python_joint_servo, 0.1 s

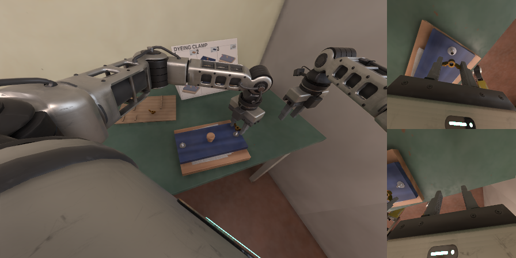R joints 83 0 -84 30 81 -88 -17, 605 -79 151, -1 0 -100, 73 -68 -1, 46. L joints 77 22 -88 85 -101 86 38, 474 69 111, 0 0 -100, -42 -91 0, 41. Torso joints 454. Base. Head 33 52. Camera 103 41 520, 52 33 -79, 54 -84 0
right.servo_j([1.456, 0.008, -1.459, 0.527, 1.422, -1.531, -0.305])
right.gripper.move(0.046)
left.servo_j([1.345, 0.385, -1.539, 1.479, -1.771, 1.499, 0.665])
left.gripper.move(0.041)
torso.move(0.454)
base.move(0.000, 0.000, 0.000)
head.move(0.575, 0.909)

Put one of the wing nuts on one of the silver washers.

left.servo_j([1.342, 0.377, -1.541, 1.462, -1.774, 1.494, 0.657])
left.gripper.move(0.033)
